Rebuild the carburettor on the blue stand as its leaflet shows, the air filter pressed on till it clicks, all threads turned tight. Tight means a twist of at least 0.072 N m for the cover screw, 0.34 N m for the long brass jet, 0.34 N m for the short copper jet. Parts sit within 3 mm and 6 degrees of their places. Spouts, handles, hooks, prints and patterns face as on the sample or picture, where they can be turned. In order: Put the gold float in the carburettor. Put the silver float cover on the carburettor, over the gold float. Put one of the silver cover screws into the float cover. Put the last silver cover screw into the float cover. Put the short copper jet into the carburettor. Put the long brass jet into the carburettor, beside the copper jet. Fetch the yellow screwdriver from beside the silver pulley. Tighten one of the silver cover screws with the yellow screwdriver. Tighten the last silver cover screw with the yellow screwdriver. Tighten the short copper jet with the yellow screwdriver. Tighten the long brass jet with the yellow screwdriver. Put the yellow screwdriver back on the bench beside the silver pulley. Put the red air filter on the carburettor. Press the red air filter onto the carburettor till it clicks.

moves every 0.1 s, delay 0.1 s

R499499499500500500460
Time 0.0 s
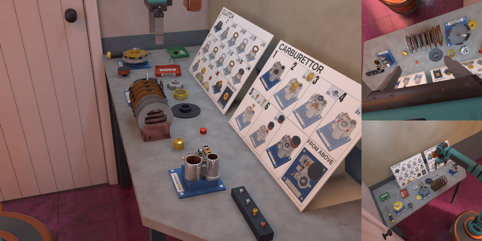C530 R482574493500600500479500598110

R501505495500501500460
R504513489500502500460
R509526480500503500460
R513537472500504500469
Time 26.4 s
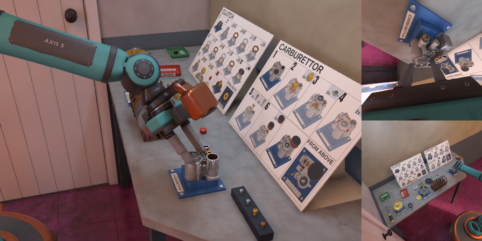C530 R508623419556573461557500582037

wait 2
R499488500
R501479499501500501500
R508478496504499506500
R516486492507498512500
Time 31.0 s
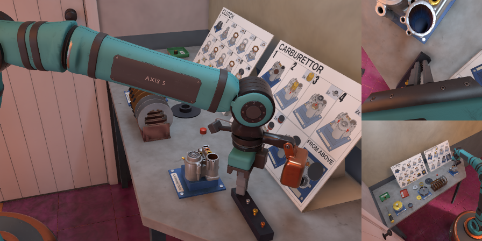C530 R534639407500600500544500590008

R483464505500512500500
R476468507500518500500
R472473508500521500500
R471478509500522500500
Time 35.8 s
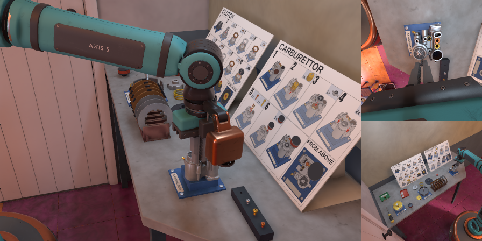C530 R509622414500600500591500541008

R499499501
hold
hold
hold
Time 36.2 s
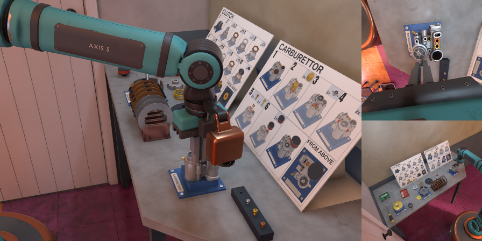C530 R509622414500600500591500541008

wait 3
R499498500
hold
hold
R500500500
R500502500
R499504500
R499499501
hold
hold
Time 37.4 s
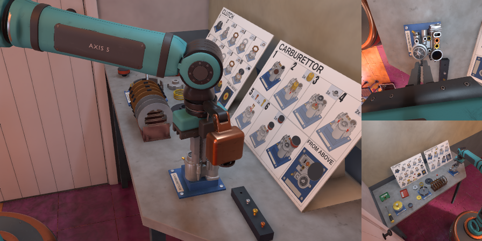C530 R509622414500600500591500541008

hold
R499498500
hold
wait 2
R499498500
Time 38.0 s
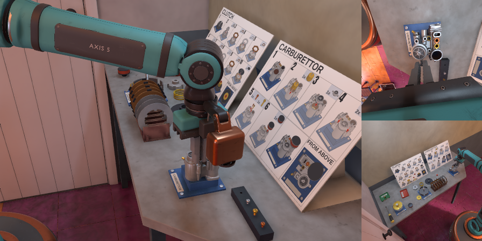C530 R509622414500600500591500541008

hold
R499500500
R499502501
R499504501
R499499501
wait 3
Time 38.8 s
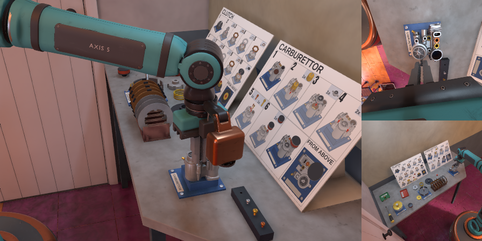C530 R509622414500600500591500541008

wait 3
R498498501
hold
R497498501
R498500500
R498502500
R499504500
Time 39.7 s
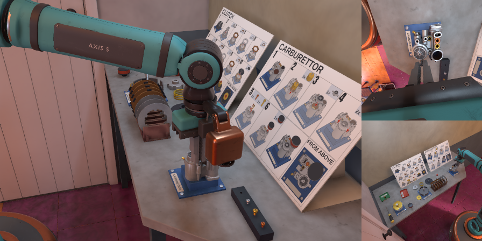C530 R509622414500600500591500541008

R499499500
hold
hold
hold
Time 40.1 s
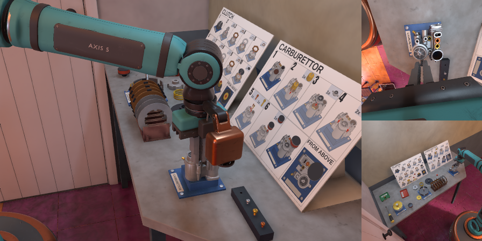C530 R509622414500600500591500541008

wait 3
R499498501
R499498502
hold
R499500502
R499502501
R499504501
R499499501
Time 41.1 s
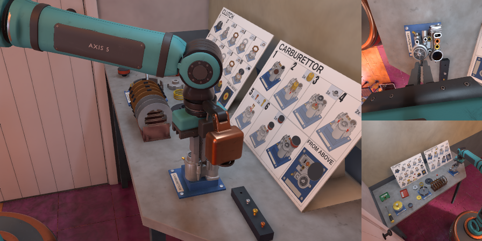C530 R509622414500600500591500541008

hold
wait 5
R500498500
R500497500
R500498500
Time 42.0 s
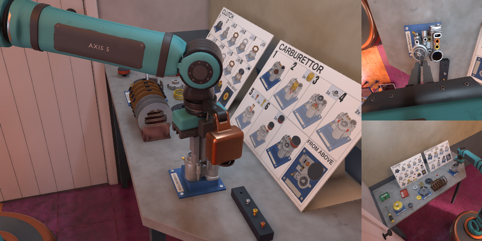C530 R509622414500600500591500541008

R500500500
R499503500
R499505501
R499505501
